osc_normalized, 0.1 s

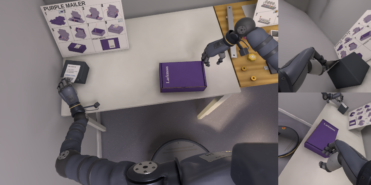R 547 -150 946, -16 -17 -97, 10 98 -19, 30, tips 15 24 124, 21 69 125, 4 70 125, -12 70 122, -28 73 109. L 577 607 913, 88 36 -30, -31 -3 -95, 0, tips 15 -40 124, 21 -49 125, 4 -52 124, -12 -47 122, -28 -49 109. Base. Camera 137 198 1772, 35 4 -94, -11 -99 -8

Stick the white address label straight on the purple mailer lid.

[0.000, 0.000, 0.000, 0.000, 0.000, 0.000, 0.36, 0.000, 0.000, 0.000, 0.000, 0.000, 0.000, 0.000, 0.000, 0.000, 0.000, 0.000, 0.000, 0.000, 0.000, 0.000, 0.021, -0.004, 0.072, 0.033, -0.059, -0.007, 1.00, 0.000, 0.000, 0.000, 0.000, 0.000, 0.000, 0.000, 0.000, 0.000, 0.000, 0.000, 0.000, 0.000, 0.000, 0.000, 0.000, 0.000, 0.000]
